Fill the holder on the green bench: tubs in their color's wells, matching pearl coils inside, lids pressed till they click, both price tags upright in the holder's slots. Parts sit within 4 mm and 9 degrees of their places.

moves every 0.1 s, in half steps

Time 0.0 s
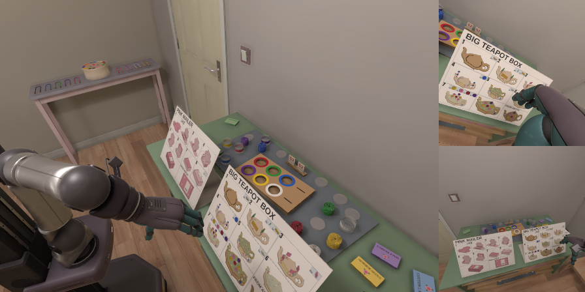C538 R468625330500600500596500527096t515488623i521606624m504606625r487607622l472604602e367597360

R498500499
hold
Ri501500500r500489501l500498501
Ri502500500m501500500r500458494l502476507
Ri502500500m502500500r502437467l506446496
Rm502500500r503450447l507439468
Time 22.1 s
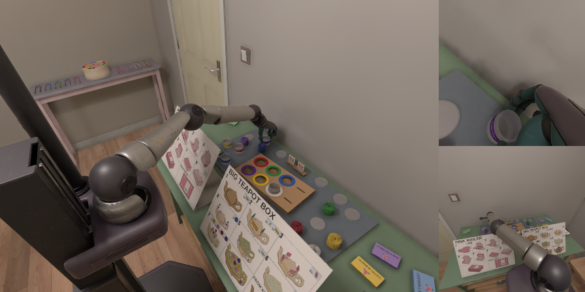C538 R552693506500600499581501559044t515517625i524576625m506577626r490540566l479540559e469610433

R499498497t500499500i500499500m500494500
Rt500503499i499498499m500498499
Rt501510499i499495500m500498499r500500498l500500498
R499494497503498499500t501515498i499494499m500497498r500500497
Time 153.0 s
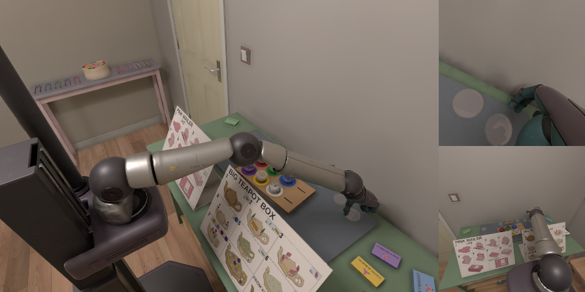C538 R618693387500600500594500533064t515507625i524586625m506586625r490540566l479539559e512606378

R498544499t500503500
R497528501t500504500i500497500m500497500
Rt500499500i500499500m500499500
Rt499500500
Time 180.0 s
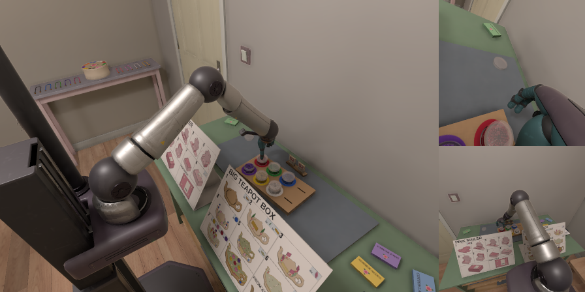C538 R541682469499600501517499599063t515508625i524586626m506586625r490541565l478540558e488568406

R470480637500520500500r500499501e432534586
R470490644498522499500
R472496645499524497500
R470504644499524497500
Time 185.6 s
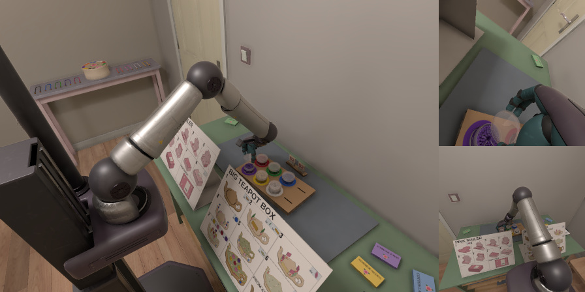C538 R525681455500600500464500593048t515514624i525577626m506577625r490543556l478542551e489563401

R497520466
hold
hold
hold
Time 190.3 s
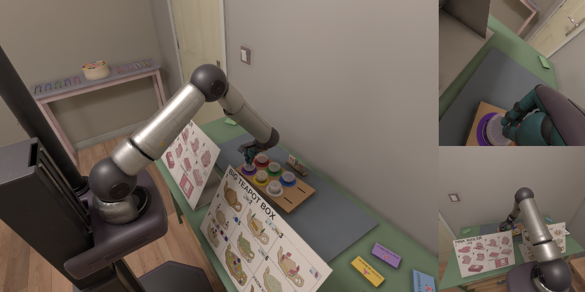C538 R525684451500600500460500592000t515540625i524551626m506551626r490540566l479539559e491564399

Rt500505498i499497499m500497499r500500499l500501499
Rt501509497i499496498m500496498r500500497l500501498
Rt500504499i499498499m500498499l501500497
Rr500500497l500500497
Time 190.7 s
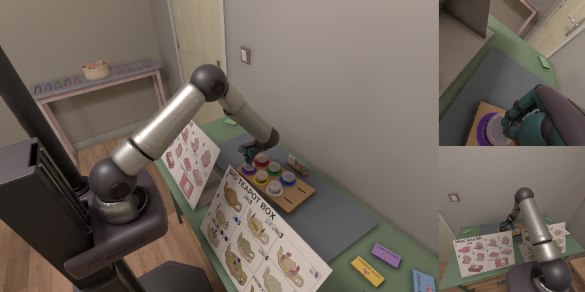C538 R525684451500600500460500592000t515541624i524550625m507550625r490540563l479539557e491564399

Rr500500497
Rr500501498
Rl500501499
R498498499
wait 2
R499510497501498498500
R500522493e506518506
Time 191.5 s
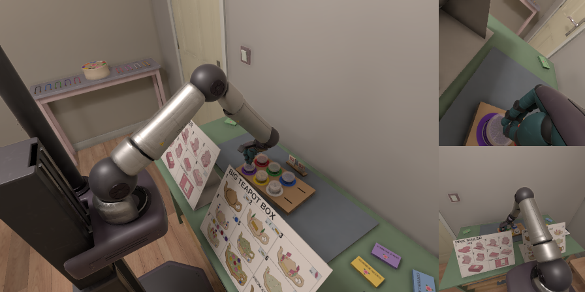C538 R525684451500600500460500592000t515541624i523550625m507550625r491541561l478540555e491564399

R500532493
R499534495
R498530496t500505498i499497499m499497499
R498526496t501510496i499495498m499495497r499501499
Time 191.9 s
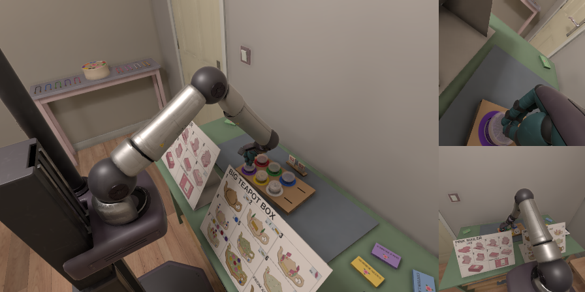C538 R525686451501600501460500591000t515541624i523550625m506550625r491541561l478540555e492566400

R498504496t501512496i498494498m499494497r499501498l500501498
R503482499r500500497
R530476520t501512496r500501497l500501498
R562474545l500501498
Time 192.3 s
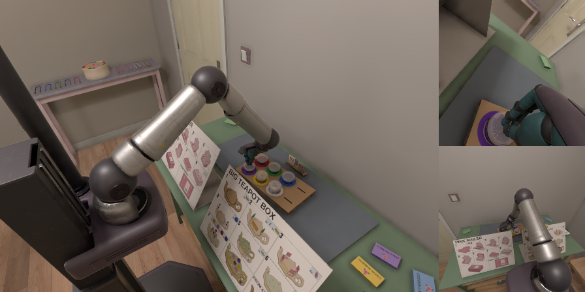C538 R526685452500600500459500591000t515543624i523550626m506549625r490542558l478541553e491566400

R585486565i499494497r500501498e516568532
R589502570e523590536
R565516551r500501499
R535524527
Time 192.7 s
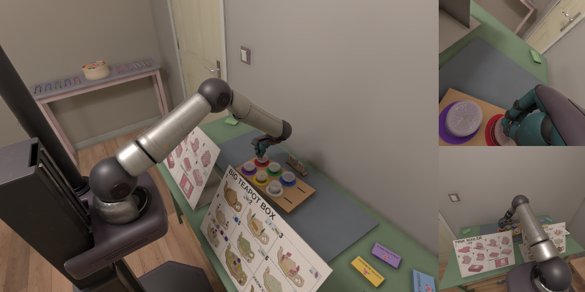C538 R540684462500600500459500591000t515543624i524550625m506549625r490543556l478542551e494578405

R510530506
R501532498t501507497i499496499m500497498r500501499l500500499
R499528497t501511496i498494498m500495497r500500499
R499524497
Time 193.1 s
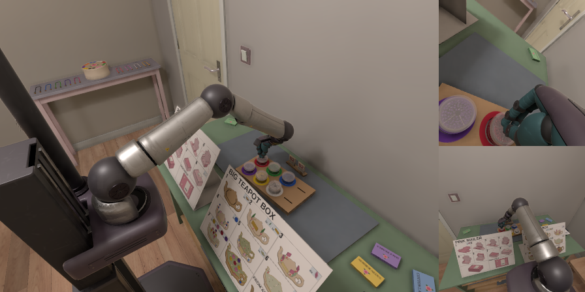C538 R541686463500600501459500591000t515542624i523549625m506549624r490544555l478542551e495581405

R500504496
R503482490
R522474466
R546472436
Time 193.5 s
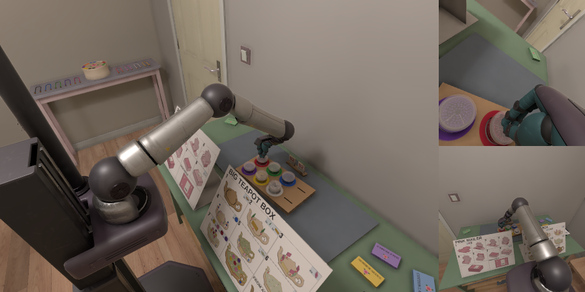C538 R542685462500600500459500591000t515543624i523550625m506549624r490543555l478542550e495580404

R561484410
R565500406e536520458
R549518431e528530472
R526526462e519532488
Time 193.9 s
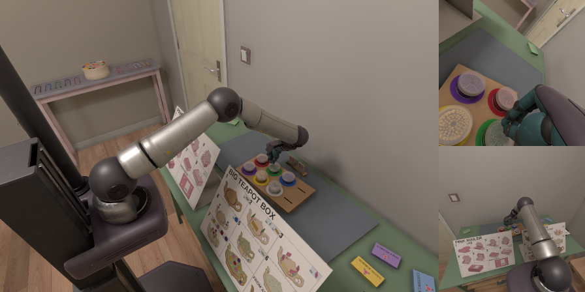C538 R552684449500600500460500591000t515543624i523550625m506549624r490543555l478542550e500581398

R507532488e510532499
R500532496t501508497i499496498m499497498
R498530496t500504498i500498499m500499499r500500501l501500501
R498524496t501509497i499495498m499496498r500499502l501499502
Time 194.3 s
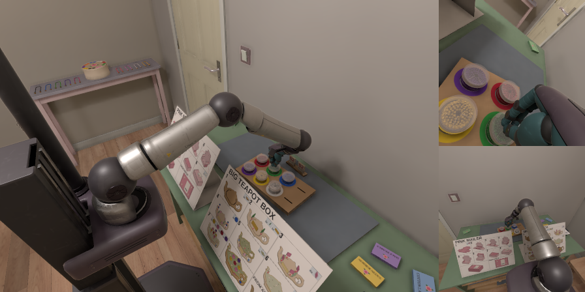C538 R553686448501600501459499591000t515542624i523550625m506549624r490543555l478542550e501584397

R498504496t501511496i498494498m500495498r500500501l501499501
R492482491
R466474471
R437472450
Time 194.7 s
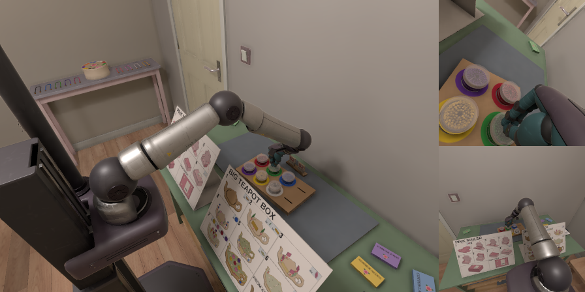C538 R552685446500600500459500591000t515543624i523550625m507549625r490543557l478541552e501581397

R411484430r499500499l500501499
R406502428e477424475
R431518444e487460486
R461526471
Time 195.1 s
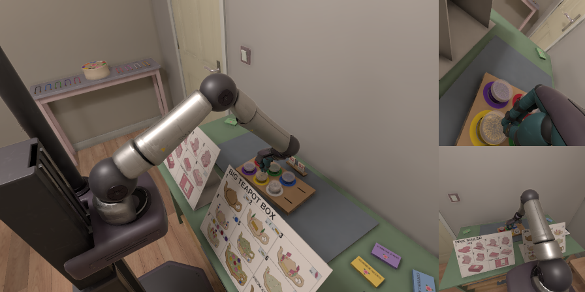C538 R538684436501600501459500591000t515543624i523550625m507549625r490543556l478542551e497568393

R486532488
R498532496t501507497i499496498m499497498r500501499
R498528496t500504499i500498499m499499499r500500501
R498524496t501509497i499496498m499497498l501499501
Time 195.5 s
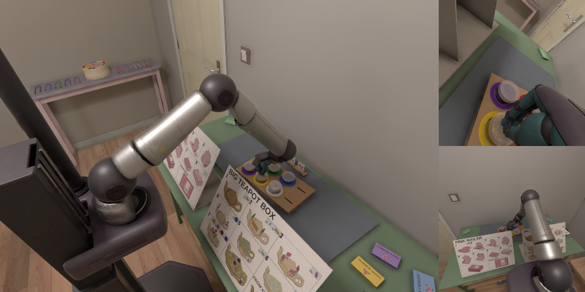C538 R537686435501600501459499591000t515542624i523550625m506549624r490543556l478542551e497568392

R498504496t501511496i499494498m499495498
R501482491m500495498
R522474466r500500499
R544472435i498495498l500501499
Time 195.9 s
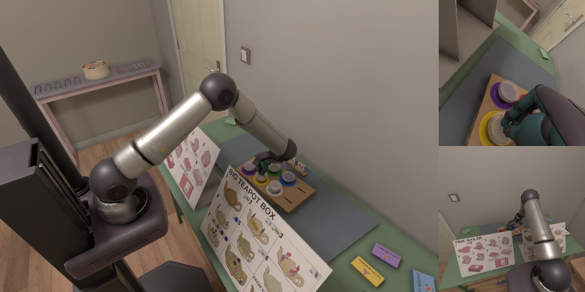C538 R538685434500600500459500591000t516543624i524549625m506548624r490543557l478541552e497567392

R564486412t501511496e526514462
R567502407e534528462
R550518432
R526526462
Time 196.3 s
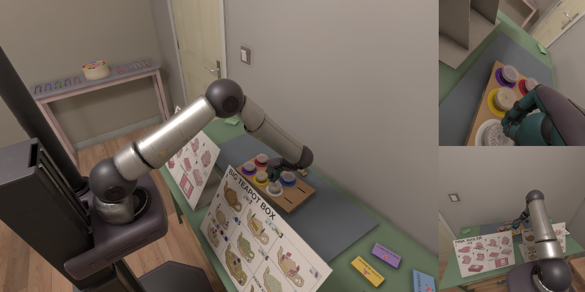C538 R548684420500600500459500591000t516543624i524550625m506548625r490543556l478542551e501570385

R508532486
R499534497t500507497i499496498m499498498r500501499
R499528497t500504499i499498499m499499499r500501500
R499524497t500509497i499496498m499497498r500500501l501499501
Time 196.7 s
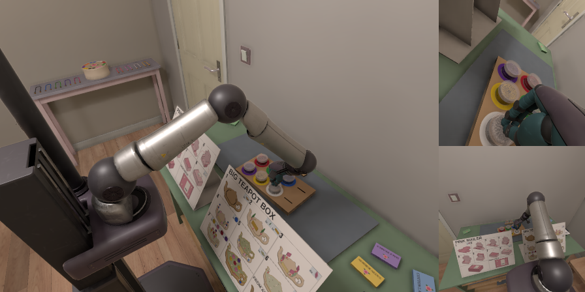C538 R549686419500600501459499591000t516542624i524549625m506549624r490543556l478542551e503572384

R499504497t501511496i498495498m500496498
R503482502
R531474522r500500499
R561472546l500501500
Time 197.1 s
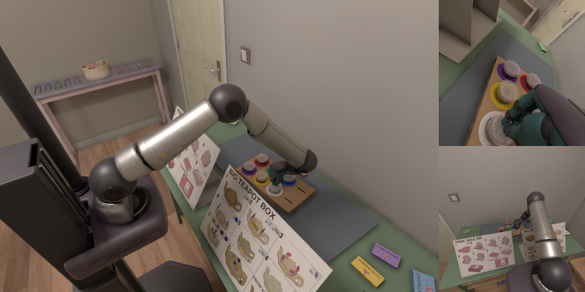C538 R550685420500600500459500591000t516543623i523550625m506548624r490543557l479541551e503572384

R584486567e522580526
R589504570e526608527
R567518552
R535526527
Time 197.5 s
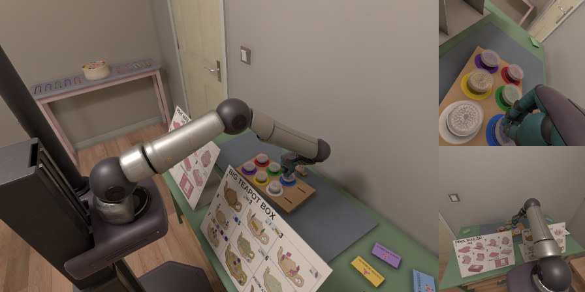C538 R564684430500600500459500591000t516543623i523550625m506548624r490543556l478542551e506586388

R511530509
R500530500t500507498i499495498m500497499r500501499l500500499
R498528499t500504499i500497499m500499500r499500500l500499500
R499524497t501509497i499495498m499497498r500500501
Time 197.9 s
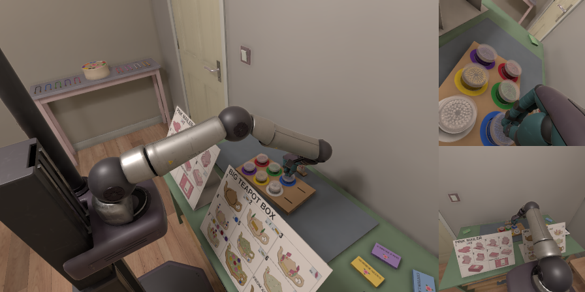C538 R566686431501600501459500591000t516543624i523550625m506549625r490543556l478542551e507590388

R498504496t501511496m499495497
R498482496i498495498l501500500
R498478496m500496498r500500499
hold
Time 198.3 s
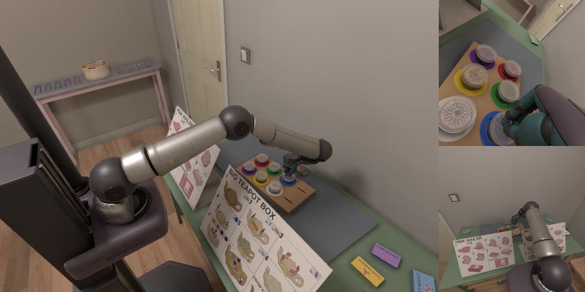C538 R566685431500600500459500591000t516543623i523550625m506548624r490543557l478541551e507589388

Rt501510496
hold
hold
Rl500501500
R500492500500508500500t501508497i499495498m500498499r500500501l500500501
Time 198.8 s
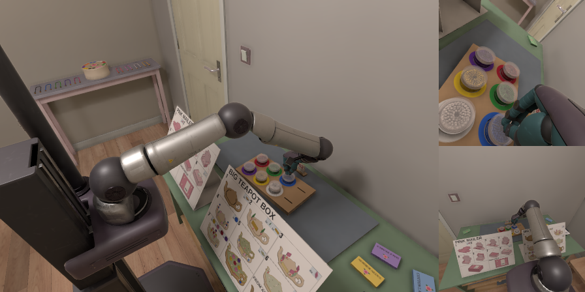C538 R566684431500600500459500591000t516543623i523550625m506548624r490543556l478541551e507587388

R503480502502520501500t500499499i500504500m500505500r500498503l500500503
R508472507502534501500t499489501i501510501m500511501r500499505l501498506
R514472512503542499500t499486501i501509500m500512501r500498505l501498507
R519476515501548498500i500510500m500511501
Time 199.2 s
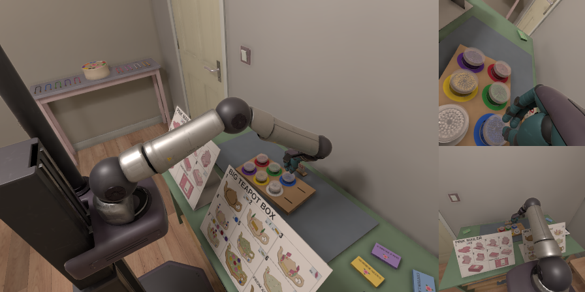C538 R567680432500600501474499596008t515535624i524558626m506558625r490541561l479540556e505582388

R520484518501548498500r500500502l500499503
R520488518503550499500r500500502e485474514
R520492518503550499500r500500502
R520494518503550499500m500501500r500500502
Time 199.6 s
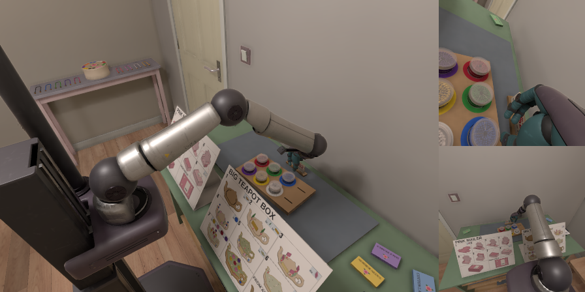C538 R570678436501600502501498600020t515529624i524564626m506564625r490541564l478539559e503577389

R521494516501550498500r500500502
R521496516501548498500
R518498517501548498500
R518498517503548499500
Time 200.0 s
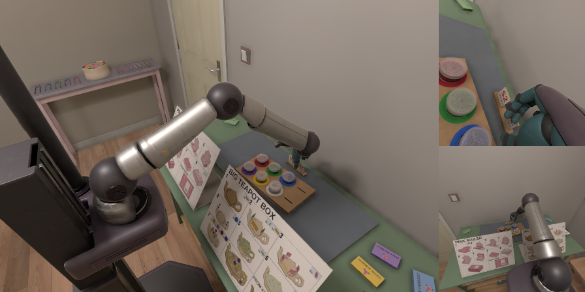C538 R574678439502600502529497596020t515529624i524564626m506565625r490541566l478539559e500574392

R519498515503550499500
R521498516503550499500
R521500516501550498500
R520500518501548498500
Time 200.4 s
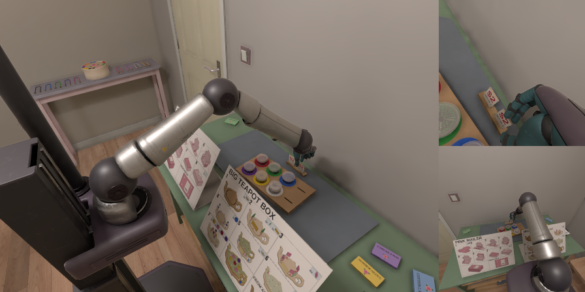C538 R578678442502600503554496584020t515529624i524564626m506565625r490541566l478539559e498572396

R520502518501548498500
R521504519503550499500
R523506520501550498500
R521510519501548498500
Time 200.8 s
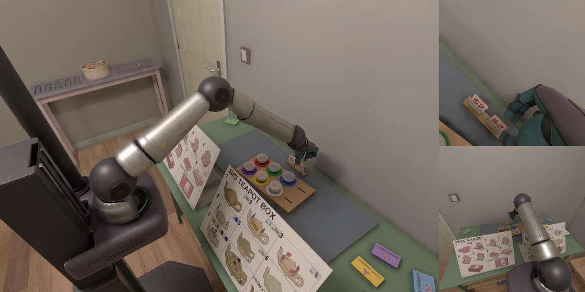C538 R581679445503600503576496565020t515529624i524564626m506565625r490541566l478539559e494574403

R520516518501544498500
R513516514501534498500
hold
hold
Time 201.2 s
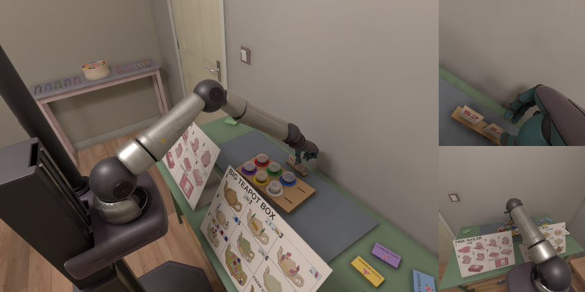C538 R584681448504600502587495548020t515529624i524564626m506565625r490541566l478539559e489580413

R499500497
hold
hold
hold
R498510496502502501500
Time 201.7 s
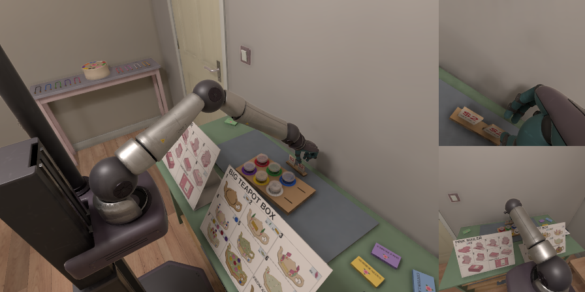C538 R584681448505600502588495548020t515529624i524564626m506565625r490541566l478539559e488581413

R498520496e505518503
R498536496e507528504
R498542496t500501500i500499500m500499500
R499538497501502498500t501505499i500497499m500498499l501500499
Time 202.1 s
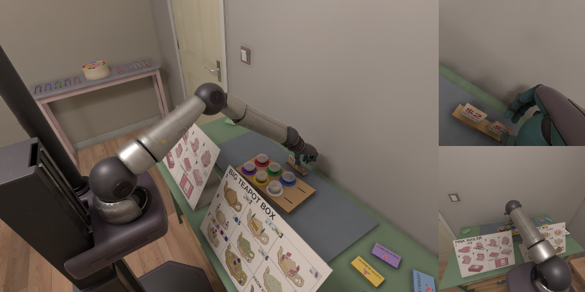C538 R584686447504600503588495547020t515529624i524564626m506564625r490541566l478539559e489584413

R499530497t500503500i500497500m500497500l501500500
R499516497t500503500i500498500m500499500
Rt500505499i500497500m500498500r500500497l500501498
Rt500501500i500499500m500499500r500499500l500501500
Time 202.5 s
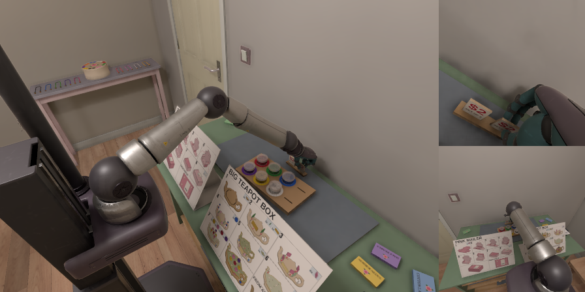C538 R584690447505600503589494546013t515534624i524561625m506562625r490541565l479539559e491586413

Rt500503499i500498499m500497499r500500499l500500499
Rt500501501i500496500m500496500r500500502l500500502
Rt500502501
Ri500497501m500497501l500500501
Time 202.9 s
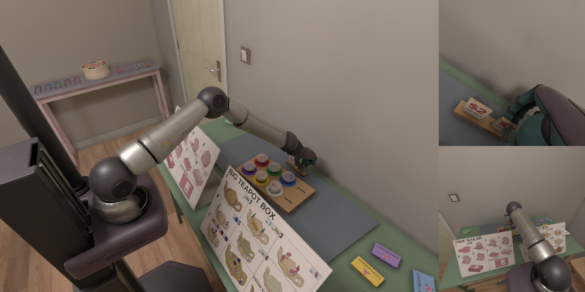C538 R584690447505600503589494546007t515536624i524557625m506558625r490540566l479539560e491586413

Rt500504500i500495500m500496500
Rt500505500i500495500m500496500
Rt500505500i500495500m500495500
Rt500502499i500498499m500499500
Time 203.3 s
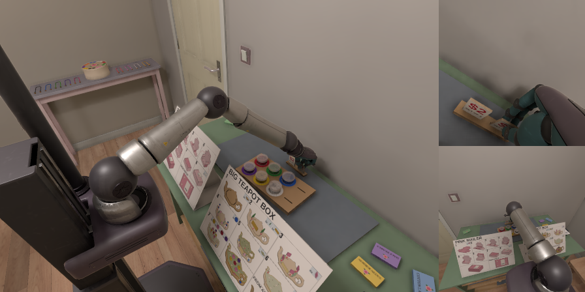C538 R584690447505600503589494546001t515538625i524554626m506555626r490540566l479539560e491586413

Rt500506497i499497498m500498498r500500499l500500499
Rt501508497i499497498r500500497l501500497
R498496499t501509497i499496498m500497498
R498478499i499495499r500500497l501500497
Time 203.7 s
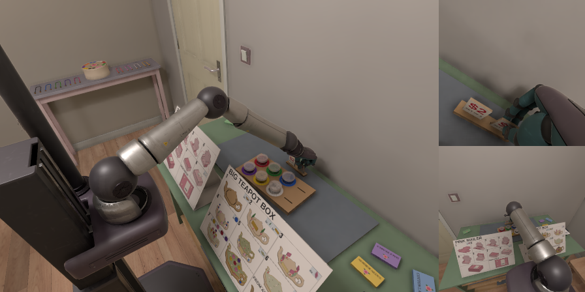C538 R584690447505600503589494546000t515539624i524554625m506555625r490540564l479539557e491586413

R497458494500498500500r500500497l500500498
R493438468500486500500l500500498
R487428437502472501500r500500497l500500498
R480442401502466501500e543404384
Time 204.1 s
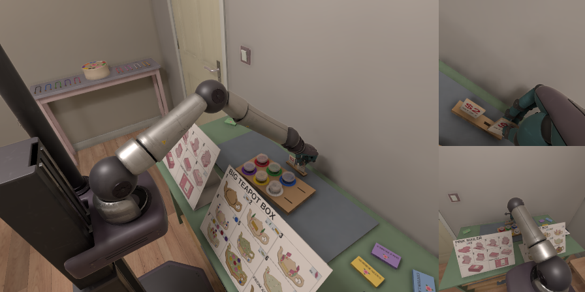C538 R583683444505600503586494551000t515539624i524553626m506555625r491540560l479539555e492577408

R476462380502466501500t501507498l500501498
R471488373500476500500r499501498
R473506378500488500500
R477520406500506500500
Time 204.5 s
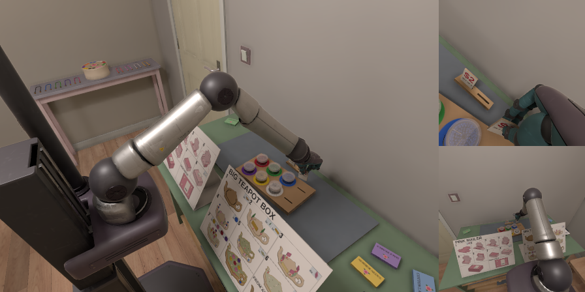C538 R579679425504600504577494563000t515539624i524553626m506555625r490541558l479540553e498565387

R483526437500516500500r500502499l500501499
R490522469500516500500
hold
R497504494
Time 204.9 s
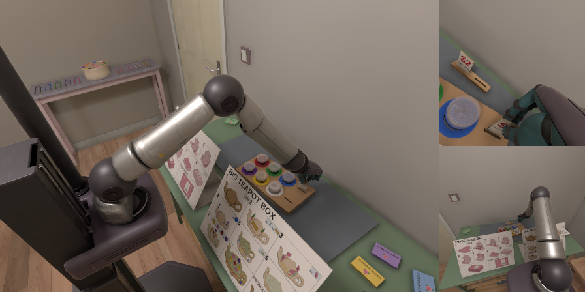C538 R577682417505600504582494557000t515539624i524553626m506555625r490542557l478541552e501564379

hold
hold
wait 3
R496500500
hold
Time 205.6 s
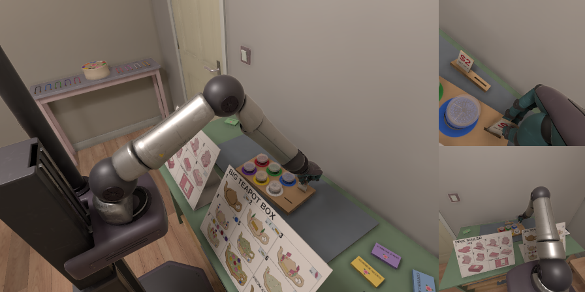C538 R577682417504600504582494557000t515539624i524553626m506555625r490543557l478541552e501564379

hold
hold
R499502497503510502500
R499508497506518506500
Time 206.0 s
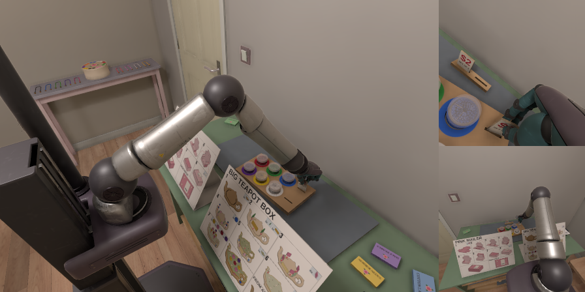C538 R577683417504600504582494556000t515539624i524553626m506555625r490543557l478541552e501564379

R499510497506518506500
R499510497
R498508499
R498508499500502500500
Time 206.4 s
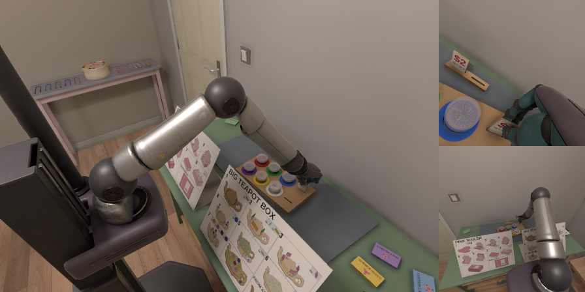C538 R577684417502600506587495550000t515539624i524553626m506555625r490543557l478541552e501565379

R498510499
R498512499
Rt502507498i498495498m500497499
hold
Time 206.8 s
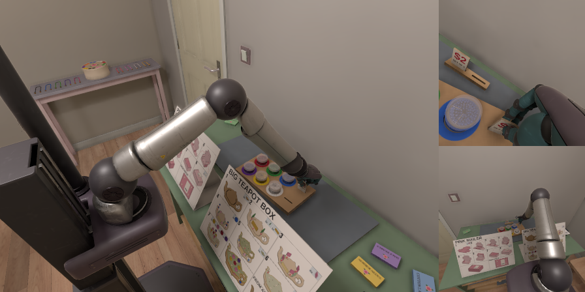C538 R577686417502600506587495549000t515539624i524553626m507555625r490543557l478541552e502567379

hold
R497500498
hold
hold
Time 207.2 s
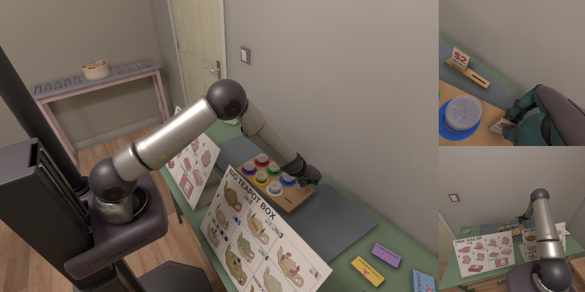C538 R577686417502600506587495549000t515539624i523553626m507554625r490543557l478541552e502567380

hold
R498506499
R498510499t501506498i499496498m499498499
R498512499t500502500i500499500m500499500
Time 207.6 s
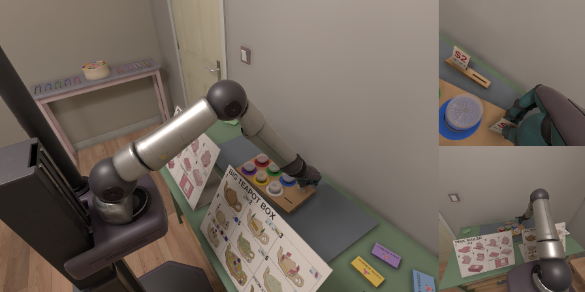C538 R577688417502600506587495549000t515539624i523553626m506555625r490543557l478541552e502567380

Rt500499500i500501500m500501500
Rt500497500i500503500m501503500
Rt500495500i500507501m500505500
Rt500493500i500508500m500506500r500500503l500500502
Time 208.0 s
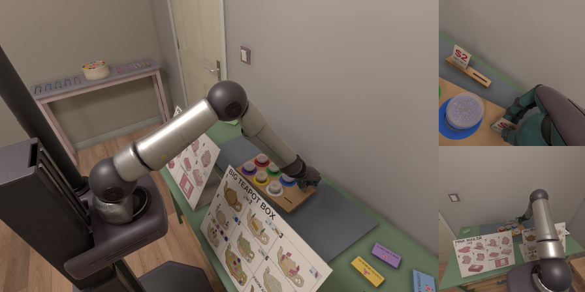C538 R577688417502600506587495549009t515535625i524558626m507559625r490543557l478541552e502568380

Rt500496500r500500504l501498505
Ri500502499m500502500r500500504l500499504
R498494499r500500503l500500503
R498478499r500498504l500500502
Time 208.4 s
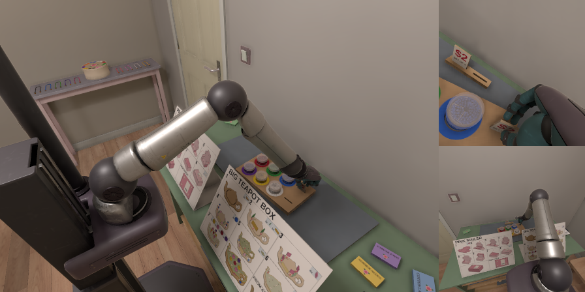C538 R577688417502600506587495549015t515532625i524561625m507562625r490542562l478540557e502568380

R498460503t500498500i500503500m500503500r500498504
R496442528l500500501
R496436560498502499500t500498500l500500501
R493448597
